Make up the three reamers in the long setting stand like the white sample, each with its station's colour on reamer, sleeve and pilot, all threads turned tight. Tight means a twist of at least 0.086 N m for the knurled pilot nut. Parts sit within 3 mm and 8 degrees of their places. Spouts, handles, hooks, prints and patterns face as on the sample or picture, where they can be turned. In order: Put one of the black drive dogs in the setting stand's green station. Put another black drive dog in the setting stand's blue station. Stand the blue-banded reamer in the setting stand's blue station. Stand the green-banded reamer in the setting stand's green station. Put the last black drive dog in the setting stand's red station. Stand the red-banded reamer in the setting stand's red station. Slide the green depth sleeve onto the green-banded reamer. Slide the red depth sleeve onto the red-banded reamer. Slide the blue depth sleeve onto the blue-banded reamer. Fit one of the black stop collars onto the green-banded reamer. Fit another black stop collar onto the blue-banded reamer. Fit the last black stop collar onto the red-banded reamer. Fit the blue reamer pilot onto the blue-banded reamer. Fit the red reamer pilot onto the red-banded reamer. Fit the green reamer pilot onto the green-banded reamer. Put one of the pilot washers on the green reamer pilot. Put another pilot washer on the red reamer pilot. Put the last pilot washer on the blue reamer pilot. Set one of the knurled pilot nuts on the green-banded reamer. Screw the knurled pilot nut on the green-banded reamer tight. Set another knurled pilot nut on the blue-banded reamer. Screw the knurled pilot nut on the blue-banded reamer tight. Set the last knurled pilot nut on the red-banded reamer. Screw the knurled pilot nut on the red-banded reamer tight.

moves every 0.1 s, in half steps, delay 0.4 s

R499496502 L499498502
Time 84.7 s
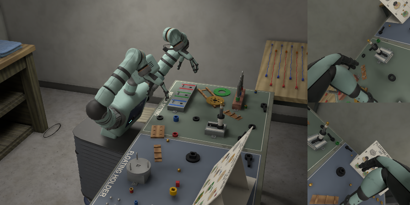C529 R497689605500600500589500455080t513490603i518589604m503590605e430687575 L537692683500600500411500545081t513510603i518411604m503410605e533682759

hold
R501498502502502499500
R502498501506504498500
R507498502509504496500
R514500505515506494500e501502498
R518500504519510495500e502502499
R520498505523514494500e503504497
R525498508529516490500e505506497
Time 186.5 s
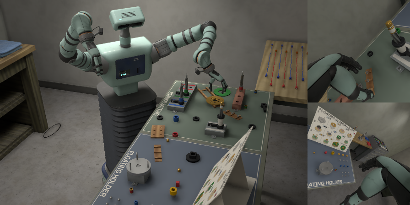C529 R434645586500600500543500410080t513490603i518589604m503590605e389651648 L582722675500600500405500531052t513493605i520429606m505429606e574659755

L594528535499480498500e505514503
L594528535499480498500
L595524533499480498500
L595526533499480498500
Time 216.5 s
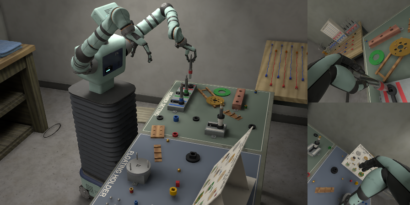C529 R481645614500600500583500444080t513490603i518589604m503590605e412651647 L548709755500600500401500487010t513472604i520448605m505452605e514648825

hold
hold
hold
hold
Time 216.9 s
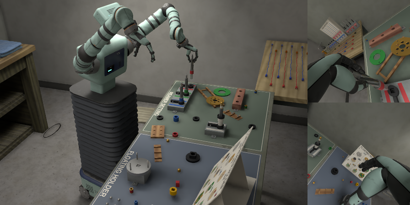C529 R482645616500600500583500444080t513490603i518589604m503590605e412651647 L550709756500600500401500488010t513472604i520448605m505452605e514648826

hold
L496498501
L496504501
L498512499
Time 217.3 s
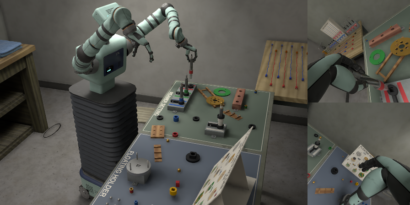C529 R482645615500600500583500444080t513490603i518589604m503590605e412651647 L549709756500600500401500488010t513472604i520448605m505452605e514648826

L499516498500502500500
L501520498
L501520498
L499514498
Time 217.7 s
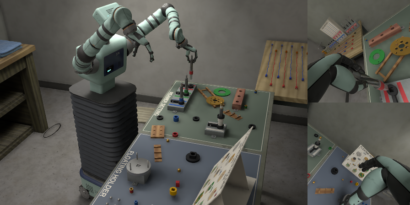C529 R482645615500600500583500444080t513490603i518589604m503590605e412651647 L549711756500600500401500488010t513472604i520448605m505452605e515648825

L498506501
L496500501
hold
hold
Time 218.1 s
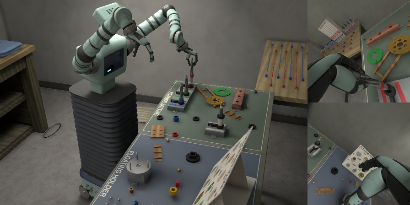C529 R482645615500600500583500444080t513490603i518589604m503590605e412651647 L550716755500600500401500488010t513472604i520448605m505452605e516650824

hold
L499496502
L497498503
L497500503
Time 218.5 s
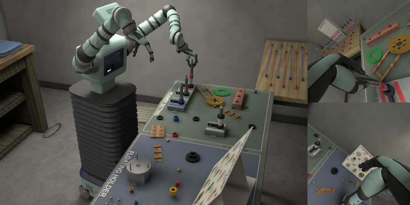C529 R482645615500600500583500444080t513490603i518589604m503590605e412651647 L550717755500600500401500488010t513472604i520448605m505452605e516650823

L497502503
L497504503
L497506503499498498500
L496506501
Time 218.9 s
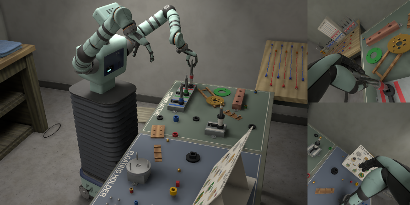C529 R482645615500600500583500444080t513490603i518589604m503590605e412651647 L550717755500600500401500488010t513472604i520448605m505452605e517650824

L496506501
L496504501
L499502502
hold
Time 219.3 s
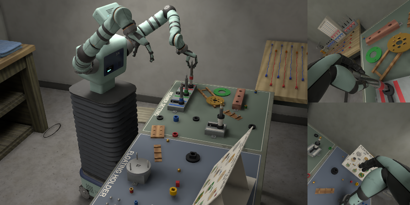C529 R482645615500600500583500444080t513490603i518589604m503590605e412651647 L550720755500600500401500488010t513472604i520448605m505452605e517651823

L498498501
hold
hold
hold
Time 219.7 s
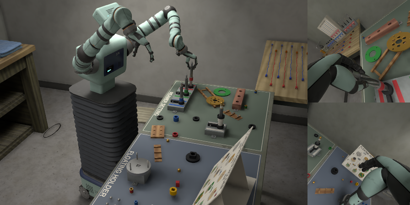C529 R482645615500600500583500444080t513490603i518589604m503590605e412651647 L550721755500600500401500488010t513472604i520448605m505452605e517652823

L497498503
L497504503m500502499
L496514501
L496520501
L496520501
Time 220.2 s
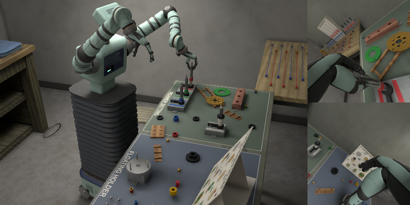C529 R482645615500600500583500444080t513490603i518589604m503590605e412651647 L550721755500600500401500488010t513472604i520448605m505452605e518652823

L494520502
L497514503
L497508503
hold
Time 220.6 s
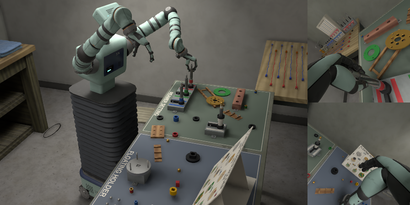C529 R482645615500600500583500444080t513490603i518589604m503590605e412651647 L549726755500600500401500488010t512472604i520448605m505452605e519653822

hold
L498496501
hold
L498498501t501491497i499507497
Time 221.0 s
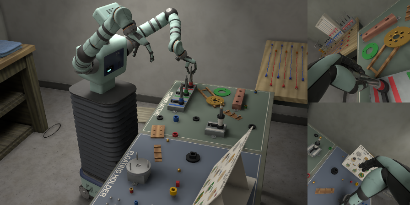C529 R482645615500600500583500444080t513490603i518589604m503590605e412651647 L549729755500600500401500488010t512472604i520448605m505452605e520654821

Lt500497499i500503499m500501500
Lt500501500i500499500m500499500
Lt500501500i500498500m500498500
Lt500502500i500498500m500497500
Lt500502500i500497500m500497500
Lt500505500i500495500m500493500
L499496502t501510500i500489500m500487500
Lt501510500i500491500m500488500
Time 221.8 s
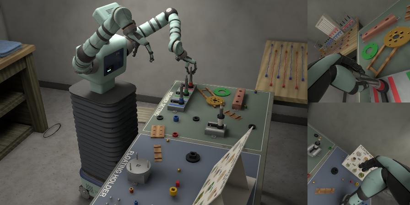C529 R482645615500600500583500444080t513490603i518589604m503590605e412651647 L549729755500600500401500488013t512474604i520446605m505451605e520654821

Li500495500
hold
hold
L498494501
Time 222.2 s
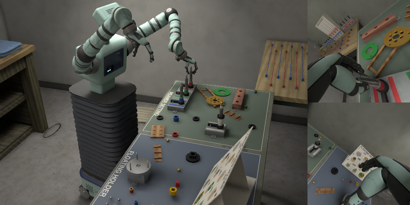C529 R482645615500600500583500444080t513490603i518589604m503590605e412651647 L549729755500600500401500488028t512481604i520438605m505441605e520654821

L498480501
L499462502
L499436502
L498420501
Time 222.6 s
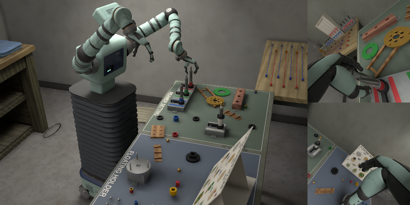C529 R482645615500600500583500444080t513490603i518589604m503590605e412651647 L549729755500600500401500488037t513486604i520435605m505436605e520654821

L496430501
L496450501
L498474501
hold
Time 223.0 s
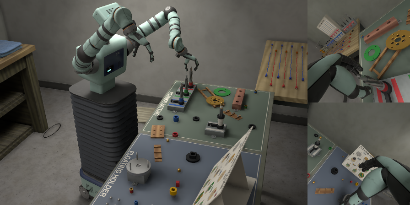C529 R482645615500600500583500444080t513490603i518589604m503590605e412651647 L549719755500600500401500488038t513486604i520435605m505436605e516650824

hold
hold
hold
hold
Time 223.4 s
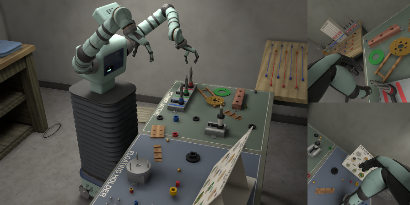C529 R482645615500600500583500444080t513490603i518589604m503590605e412651647 L549711755500600500401500488038t513486604i520435605m505436605e515649825

Lt500501500i500499500
Lt500506501i498493501m500508497
Lt500515501i496484501m499521483
Lt500520500i495482500m500527466
Lt500519498i495483498m501518466
Li496490498m501508477
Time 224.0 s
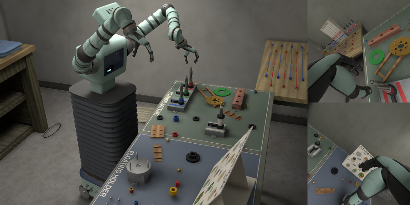C529 R482645615500600500583500444080t513490603i518589604m503590605e412651647 L549711755500600500401500488038t513486604i520435605m505436605e515649825

Lm500501489
Li499498499m500501494
hold
B501498500
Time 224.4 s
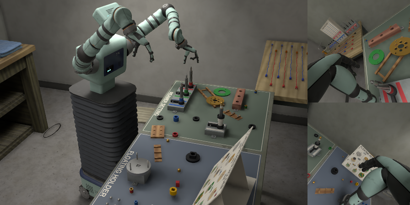C529 R482645615500600500583500444080t513490603i518589604m503590605e412651647 L549711755500600500401500488056t513507604i515414605m505463571e515649825

B505493500
B510486500
B516478500
B521471500
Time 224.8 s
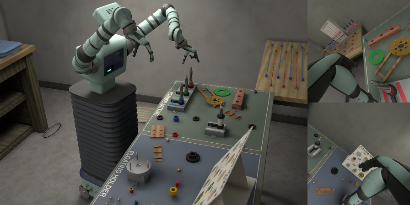C529 R482645615500600500583500444080t513490603i518589604m503590605e412651647 L549711755500600500401500488059t513510603i513413605m505464563e515649825

B526464500
B530459500
B533454500
B536450500
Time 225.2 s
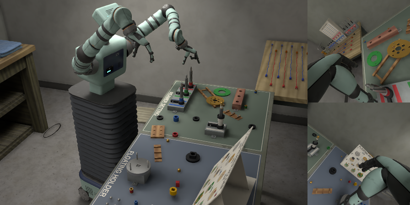C529 R482644608500600499583500444080t513490603i518589604m503590605e412651635 L549711747500600500401500488059t513510603i513413605m505464563e515648813

B538447500
B539446500
B540445500
B540445500
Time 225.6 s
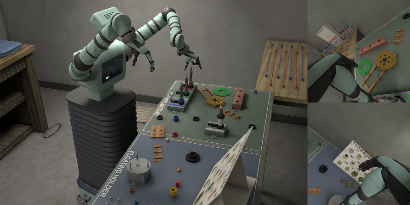C529 R483645583500600500583500444080t513490603i518589604m503590605e413651611 L550711723500600500401500488059t513510603i513413605m505464563e516649789

B539446500
B537449500
B534452500
B531456500
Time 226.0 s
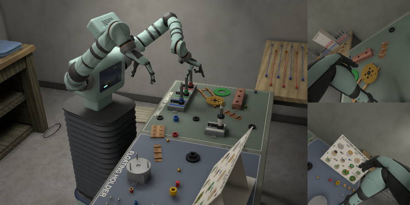C529 R484645557500600500583500444080t513490603i518589604m503590605e414651589 L551711697500600500401500488059t513510603i513413605m505464563e517649767

B528462500
B523468500
B518475500
B513482500
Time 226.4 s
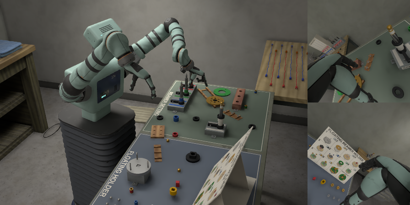C529 R484645528500600500583500444080t513490603i518589604m503590605e414651561 L551711668500600500401500488059t513510603i513413605m505464563e517649739

B508489500
hold
hold
L504474501498498501500t500499500i499501500 B500500500
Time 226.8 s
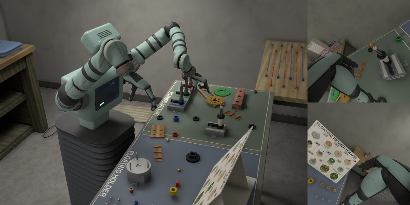C529 R485645509500600500583500444080t513490603i518589604m503590605e415650540 L552711649500600500401500488059t513510603i513413605m505464563e518649719

L514454490494496500500t500494501i499507500
L531466469487490497500t500488501i500512500
L550486454482486496500t500485501i500510500
L562496446478482495500t500487500i500510499
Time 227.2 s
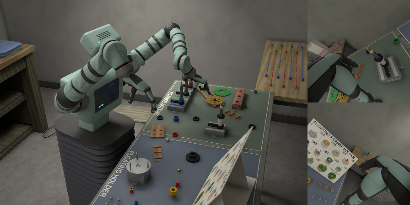C529 R485645508500600500583500444080t513490603i518589604m503590605e415650539 L552710648500600500401500487059t513510603i513413605m505464563e517648718

L570498444473480493500t500490500i500505500
L570498444473480491500i500505500
L568498443473480491500t500495500i500504500
L567498441473480491500t501491499i501510499m500500498
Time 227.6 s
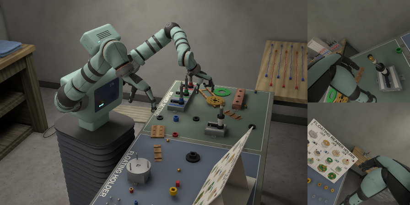C529 R485645507500600500583500444080t513490603i518589604m503590605e415651539 L561705640502599490402500479041t513498605i513426605m505464563e520648711

L569502440474478488500t500499500i500502500m500499500
L568522443476480486500t500502500i500498500
L560544447478482487500m500500501e513540432
L542568464483486490500
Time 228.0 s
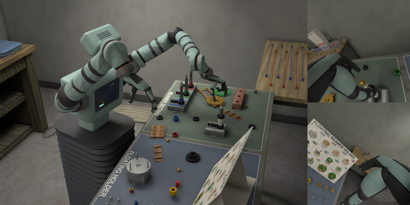C529 R485645508500600500583500444080t513490603i518589604m503590605e415651539 L577705626510595472407499464029t513490604i513432605m505464563e524652699

L524588479488492493500
L511598493
L502598501
L497596503
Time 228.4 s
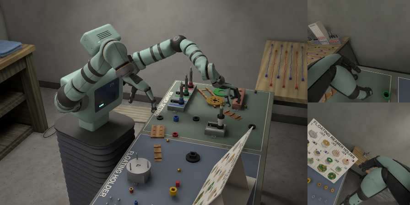C529 R485645507500600500583500444080t513490603i518589604m503590605e415650539 L591711614522589459413499452029t513489604i513432605m505463562e527660686

L497590503e508548475
L499568502
L498542501
L497518503
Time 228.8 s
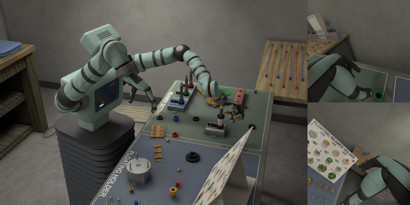C529 R485645508500600500583500444080t513490603i518589604m503590605e415650539 L594730612525587457414499450030t513490604i513432605m505464563e529669682

L497502503
hold
hold
L501506496t500496500i500503500
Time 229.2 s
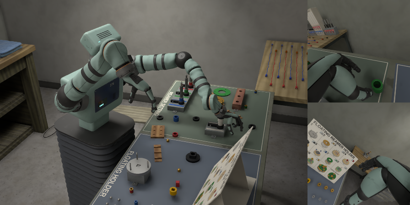C529 R485645507500600500583500444080t513490603i518589604m503590605e414650539 L594746612525587457414500450030t513490604i513432605m505464563e531677679

L503518487i500504500
L506528482t500492500i500508500m500500498
L508532477t500499500i500501500m500500499
L509532481t500495500i500504500
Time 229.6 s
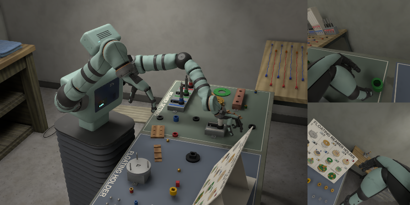C529 R485645508500600500583500444080t513490603i518589604m503590605e414650539 L594748611525587456414500450029t513490604i513432605m505464563e531678678

L507526486t500502500i500498500m500500501
L504518491
L503514495
Lt500501500
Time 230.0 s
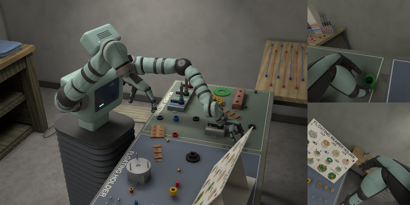C529 R485645507500600500583500444080t513490603i518589604m503590605e414650539 L596755606525587457414499450022t513485604i513437605m505464561e530685672

hold
hold
Lt500495500i500504500
hold
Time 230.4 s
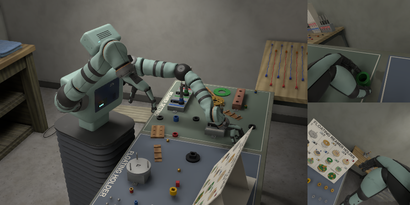C529 R485645508500600500583500444080t513490603i518589604m503590605e414650539 L597759605525587457414499450024t513486604i513436605m505464562e529689669

Lt500495500i500504500
Lt500496500i500504500
Lt500496500i500504500
Lt500496500i500504500
Lt500498500i500502500
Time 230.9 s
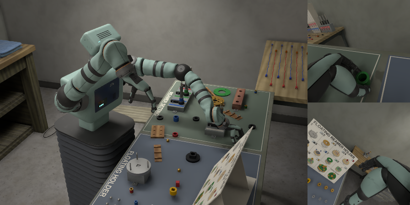C529 R485645508500600500583500444080t513490603i518589604m503590605e414650539 L597759605525587456414499450018t513482604i513439605m505464562e529689670

Lt500494499i500506499m500500499
Lt501490497i501510497m500500497
hold
Lt501488497i502512497m500500497
Lm500500497
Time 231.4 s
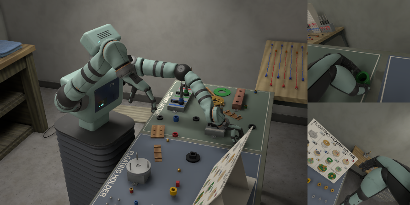C529 R485645508500600500583500444080t513490603i518589604m503590605e414650539 L597759605525587456414500450015t513480605i513441605m505464562e529689670

Li501511498
Lm500500497
hold
hold
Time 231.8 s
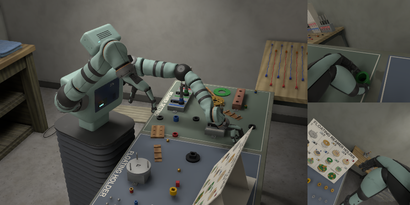C529 R485645507500600500583500444080t513490603i518589604m503590605e414650539 L597759605525587456414499450014t513479604i513442605m505463558e529689670

Lm500500498
hold
hold
L497474503m500499499
L497450505
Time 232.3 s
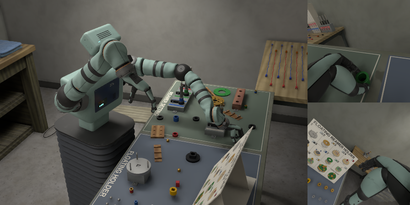C529 R485645507500600500583500444080t513490603i518589604m503590605e414650539 L597759605525587456414500450013t513479604i512442605m505463554e529689670

L494438508500502500500e502460514
L491432515500506500500e502452524
L487416522500512500500e505444542
L484398527500516500500e502436555
Re507500502 L481392530500518500500e497438559
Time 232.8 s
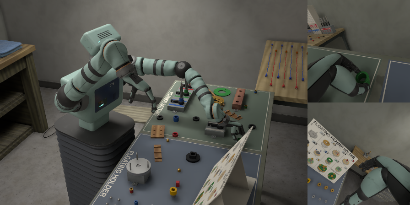C529 R485645507500600500583500444080t513490603i518589604m503590605e414650539 L597752605525586456414500450014t513479604i512442605m505463553e530686671

L481390530500518500500e491440560
L481390530501518502500
L482396527501516502500
L487418522500512500500
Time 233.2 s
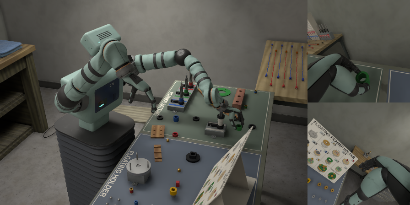C529 R485645508500600500583500444080t513490603i518589604m503590605e415650539 L593730610520586454408500460014t513479604i512442605m505463553e530669684

L491446515500510500500
L496470507
Lt500489498m500500499
hold
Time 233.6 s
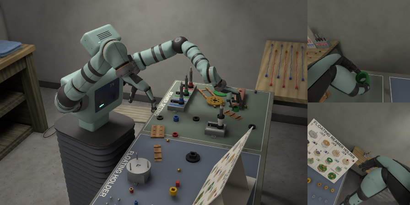C529 R485645508500600500583500444080t513490603i518589604m503590605e415650539 L590710616515586452404500471014t513479604i512442605m505463553e527659696

hold
B500500501
B496500508
B489501521
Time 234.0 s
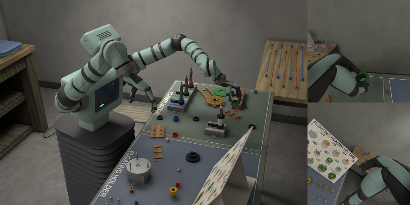C529 R485645508500600500583500444080t513490603i518589604m503590605e415650539 L590706616513586452404500473014t512479604i512442605m505462553e527658698

B481501535
L492492510 B474501548
B469500558
B465500566
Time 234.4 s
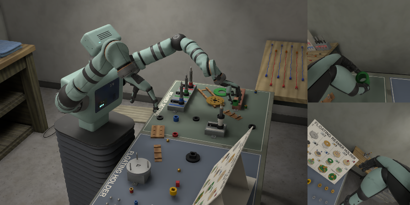C529 R489646510499600500584501446080t513490603i518589604m503590605e416650540 L590707622515587452405500470014t512479605i512442605m505463552e524658703

B462501571
B462501571
B463500569
B466500564
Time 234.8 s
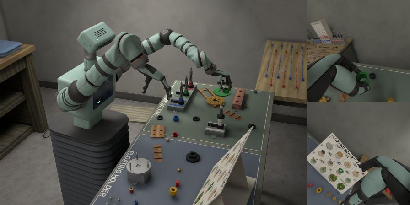C529 R499645530500600500591500459080t513490603i518589604m503590605e422650547 L583706655522586455410500457014t512479605i512442605m505463552e510658721

B471501555
B477501544
B484500530
B492500515
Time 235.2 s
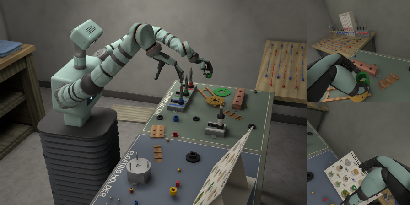C529 R511645564500600500598500481080t513490603i518589604m503590605e434650564 L563706705532586461423500437014t512479605i512442605m505463552e473658754

hold
hold
hold
hold
